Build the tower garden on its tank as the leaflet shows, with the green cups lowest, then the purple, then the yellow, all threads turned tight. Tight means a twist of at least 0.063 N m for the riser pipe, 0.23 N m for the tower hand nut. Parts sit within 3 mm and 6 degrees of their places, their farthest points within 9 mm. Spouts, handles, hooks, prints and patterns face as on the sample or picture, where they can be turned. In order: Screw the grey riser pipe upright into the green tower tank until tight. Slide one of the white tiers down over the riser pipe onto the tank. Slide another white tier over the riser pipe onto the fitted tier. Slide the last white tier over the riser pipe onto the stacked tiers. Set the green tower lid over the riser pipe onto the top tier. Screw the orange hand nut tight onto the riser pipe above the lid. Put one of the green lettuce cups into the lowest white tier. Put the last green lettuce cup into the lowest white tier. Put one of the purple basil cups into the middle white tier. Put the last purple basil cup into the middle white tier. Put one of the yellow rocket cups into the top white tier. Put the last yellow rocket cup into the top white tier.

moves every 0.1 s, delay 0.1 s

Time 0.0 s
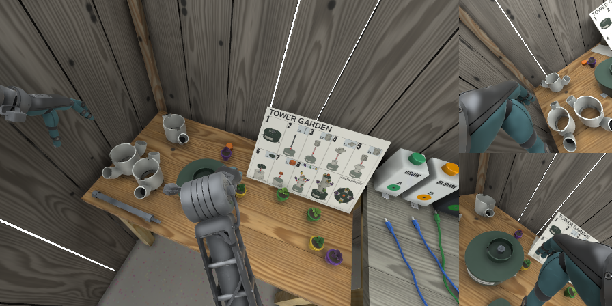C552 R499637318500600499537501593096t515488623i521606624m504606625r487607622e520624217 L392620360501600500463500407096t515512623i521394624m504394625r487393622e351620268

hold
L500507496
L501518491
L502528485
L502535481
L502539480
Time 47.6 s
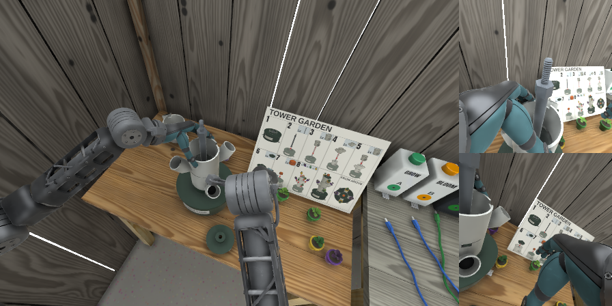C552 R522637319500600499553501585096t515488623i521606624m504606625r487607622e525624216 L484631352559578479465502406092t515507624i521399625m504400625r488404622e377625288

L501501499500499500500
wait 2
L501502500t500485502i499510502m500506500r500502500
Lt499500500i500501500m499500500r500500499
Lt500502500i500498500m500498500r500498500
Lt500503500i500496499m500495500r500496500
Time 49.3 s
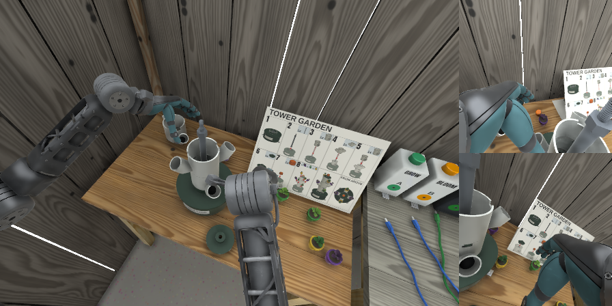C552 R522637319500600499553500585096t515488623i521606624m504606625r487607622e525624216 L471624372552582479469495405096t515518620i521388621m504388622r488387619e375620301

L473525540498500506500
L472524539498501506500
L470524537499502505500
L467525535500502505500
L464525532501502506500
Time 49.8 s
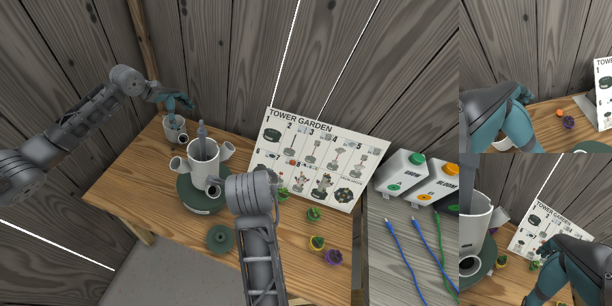C552 R522636319500600499553500585096t515488623i521606624m504606625r487607622e525624216 L463638397543588477468491406096t515518620i521388621m504388622r488387619e379614314

L464524530502503505500
L462524529503504505500
L461525527503504505500
L461527523504505504500
L463530519504505504500
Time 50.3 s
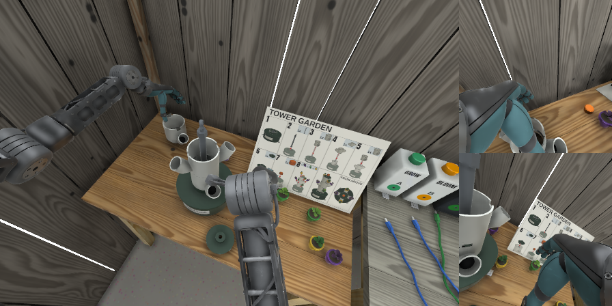C552 R522637319500600499553500585096t515488623i521606624m504606625r487607622e525624216 L448652419534592481462495408096t515518620i521388621m504388622r488387619e382606324

L474531512504504504500
L488529506504503503500
L496519502
hold
L499500500
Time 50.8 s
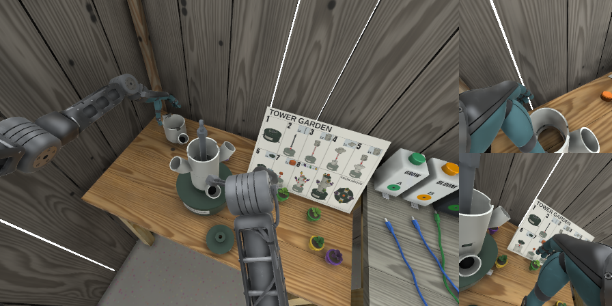C552 R522637319500600499553501585096t515488623i521606624m504606625r487607622e525624216 L441665427531594485456500410096t515518620i521388621m504388622r488387619e387602329

hold
hold
hold
L505514499500501500500
L509527499
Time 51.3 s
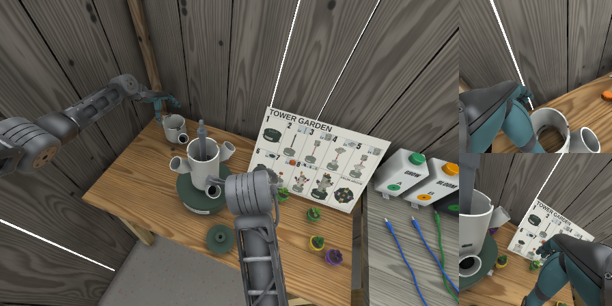C552 R522637319500600499553501585096t515488623i521606624m504606625r487607622e525624216 L441665427531594486457500410096t515518620i521388621m504388622r488387619e387603329

L511526498
L507516499
L502508499
hold
hold
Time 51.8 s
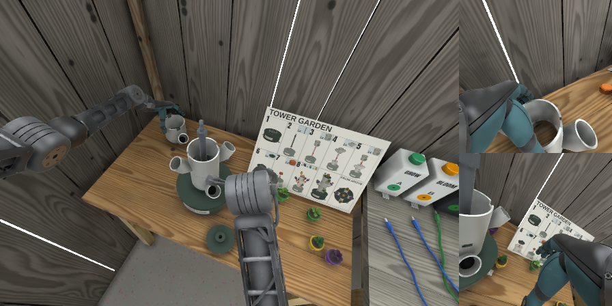C552 R522637319500600499553501585096t515488623i521606624m504606625r487607622e525624216 L444675425531594485456500410096t515518620i521388621m504388622r488387619e393602329

hold
L500501501t500495503i500505503m500504503r500506503
hold
Lt500495503i500506503m500505503r500506502
L500500500t500494502i500506502m500506501r500505501
Lt500495502m500506501r500505500
Lm500505500r500505500
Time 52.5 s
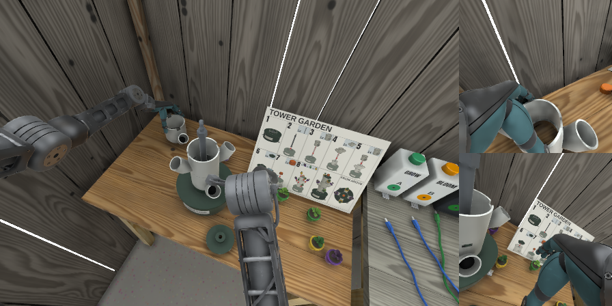C552 R522637319500600499553501585096t515488623i521606624m504606625r487607622e525624216 L444676425531594485456500410096t515511623i521396625m504395625r488396622e393602330

Lt500502500i500503501m500505500r500505500
Lr500505500
Lt500493502i500505501m501500500
Lt500478505i500509502m500501500
Lt500467505i499515503m500505501
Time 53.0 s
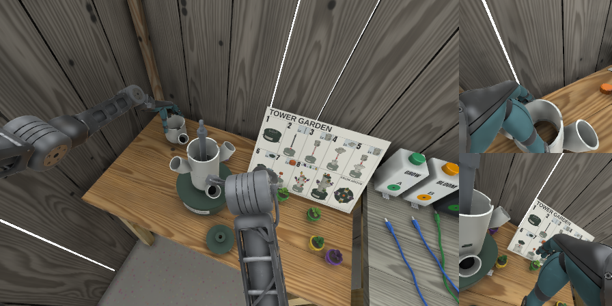C552 R522637319500600499553501585096t515488623i521606624m504606625r487607622e525624216 L444676425531594485456500410096t515511623i521399625m504399625r488403622e393602330

Lt500468504i499518503m500509501
Li499522503m500511501r500506501
Lm500512500
hold
Lt499470503i499519503m501510500r500504500
L500498499
L501485499
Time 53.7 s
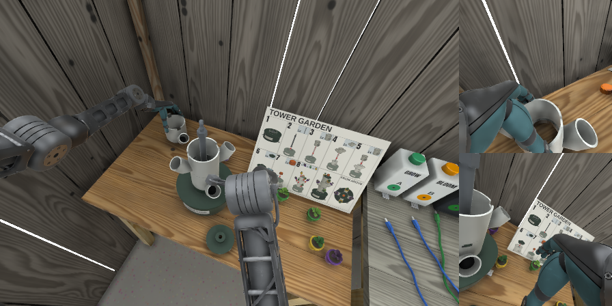C552 R522637319500600499553501585096t515488623i521606624m504606625r487607622e525624216 L444675425531594485456500410093t516508624i521399625m504400625r487405622e393602330

L504468500500500499500
L510455500500501498500
L516450498499502497500
L520450495499502497500
L523452493
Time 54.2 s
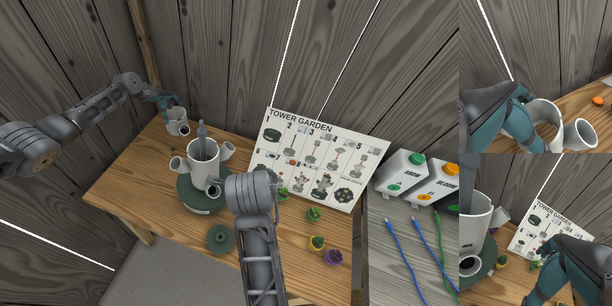C552 R522637319500600499553501585096t515488623i521606624m504606625r487607622e525624216 L448658423533593483455500411093t515507624i521399625m504399625r487405622e386604327

L524453491500502498500
L525453490r501504500
L525453489499502498500
L525454487499502498500
L525455485500502499500
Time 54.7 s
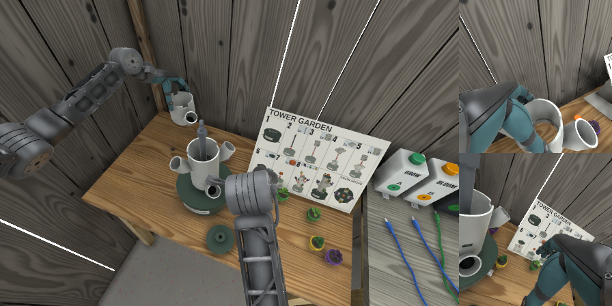C552 R522637319500600499553501585096t515488623i521606624m504606625r487607622e525624216 L460629412535592480452500412093t515507624i521399625m504399625r487405622e383604327

L526456483500502499500
L526456482500502499500
L526456480500503500500
L525458478
L525459477500502500500
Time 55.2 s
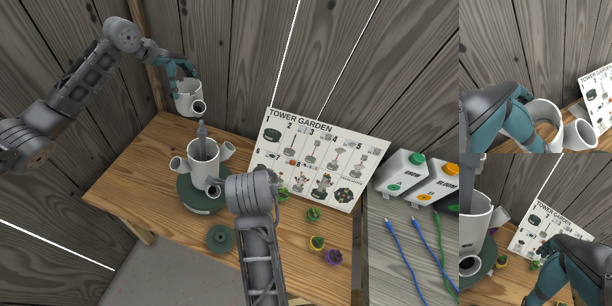C552 R522637319500600499553501585096t515488623i521606624m504606625r487607622e525624216 L470605398535591479448500415093t515507624i521399625m504399625r487405622e385602329

L526460475500502500500
L526460473500502500500
L525461471500503501500
L525463470500503502500
L524465468500502502500
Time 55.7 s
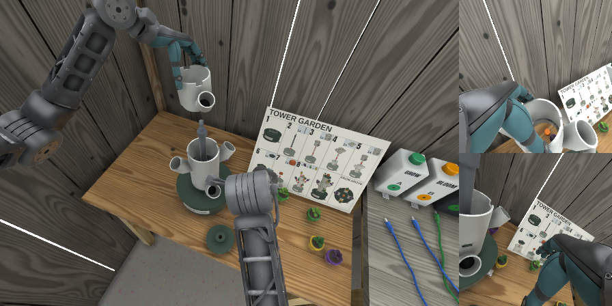C552 R522637319500600499553501585096t515488623i521606624m504606625r487607622e525624216 L477586381533592479445500416093t515507624i521399625m504399625r487405622e389599332

L525467465500502501500
L525471462500503501500e509489512
L523478461501503502500e498483512
L518493467501502502500e488486506
L511507477500501502500e486493500
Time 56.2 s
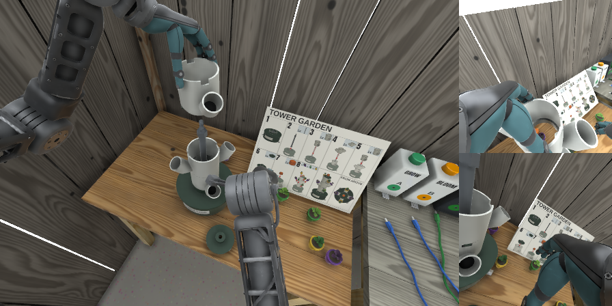C552 R522637319500600499553501585096t515488623i521606624m504606625r487607622e525624216 L484569358530593480442501419093t515507624i521399625m504399625r487405622e395593337

L506509488t500471503m500510501r502504501e491498498
hold
L500500500
hold
L500502500
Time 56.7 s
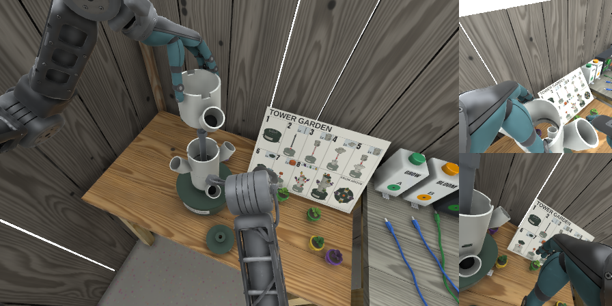C552 R522636319500600499553501585096t515488623i521606624m504606625r487607622e525624216 L484572351528594480441500419093t515507624i521399625m504400626r488405622e391591338

L500513501500501500500
L500525502500502501500
L500536502
L501542502500501501500
L501545500
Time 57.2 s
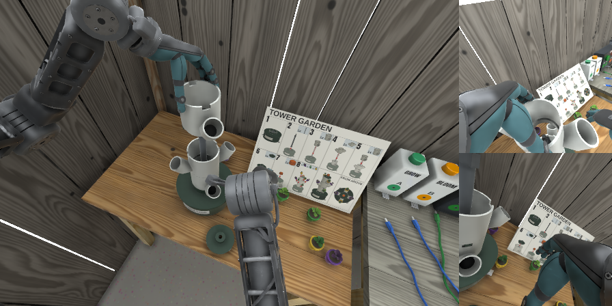C552 R522637319500600499553501585096t515488623i521606624m504606625r487607622e525624216 L485582352527594480440500420093t515507624i521399625m504400626r488405622e387595335

L500543500
L500536500
L500527500
L500514500
hold
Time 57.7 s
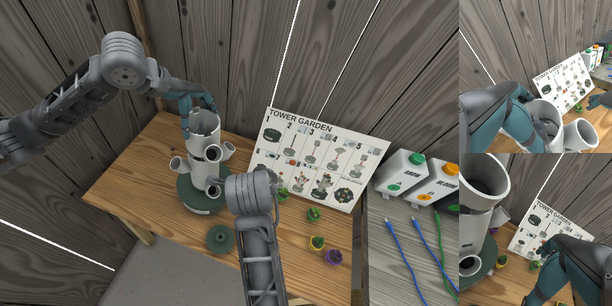C552 R522637319500600499553501585096t515488623i521606624m504606625r487607622e525624216 L485603352526594480439500421093t515507624i521399625m504400626r488405622e379603327

hold
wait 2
L500501500
L500503501500500501500
L500505500
L500505500
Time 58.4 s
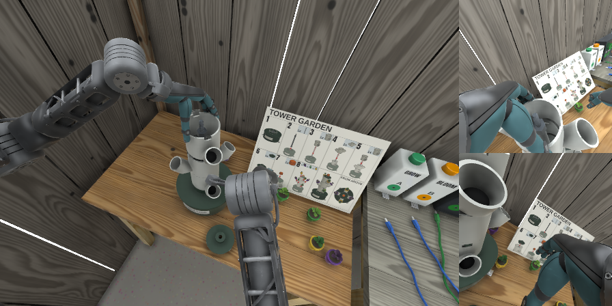C552 R522637319500600499553501585096t515488623i521606624m504606625r487607622e525624216 L485605352525595480439500421093t515507624i521399625m504400626r488405622e379603327

L500506500
L500506500
L500505500
L500505500
L500505500i498518502r501503500
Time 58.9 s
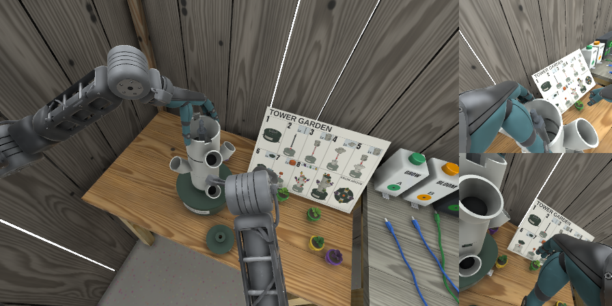C552 R522637319500600499553501585096t515488623i521606624m504606625r487607622e525624216 L485608352525595480439499421093t515507624i521399625m504400626r488405622e378604326

L500504500
hold
hold
R511500492 L500501500t500476503i498515502m500508500
R523500483 L500502500t500490502i499506501m500503500r501501500
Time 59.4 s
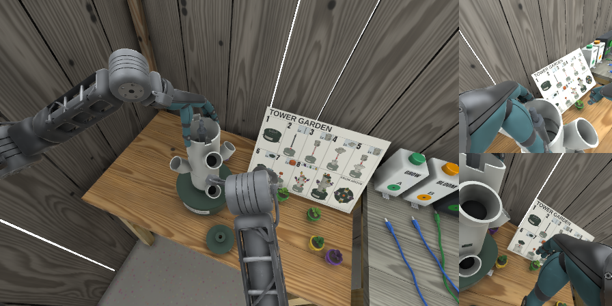C552 R522637319500600499553501585096t515488623i521606624m504606625r487607622e525624216 L485609352525595480439500421093t515507624i521400625m504400626r488405622e377605325

R532500477 Lt500501500i500499500m500499500r500499500
R535500474 Lt500502499i500497500m500497500r500497500
R537500472 Lt500503499i500496500m500495500r500495500
R538500472 L500499500t500508496i500490496m500489497r500484497
R538500473 L496486501t500509495i500491495m500492497r500486497
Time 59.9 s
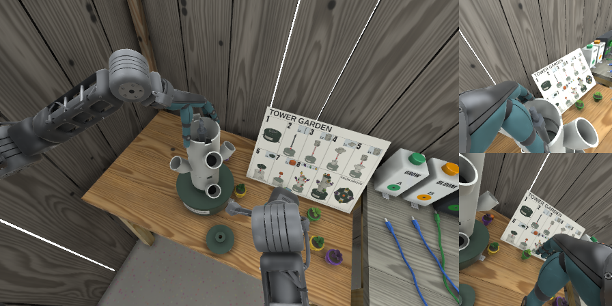C552 R535636300500600500553500585096t515488623i521606624m504606625r487607622e532621193 L485610352525595480439499421096t515512623i521394624m504395626r488400622e377605325

R537501474 L491471503500499500500t500506497i500492495
R531501478 L487460508499495501500t501501499i500495497m500499499
R523500483 L487457514497491502500t500499500i500497498
R512499492 L491464527495488502500t500499500i500498498
L496476540494485502500
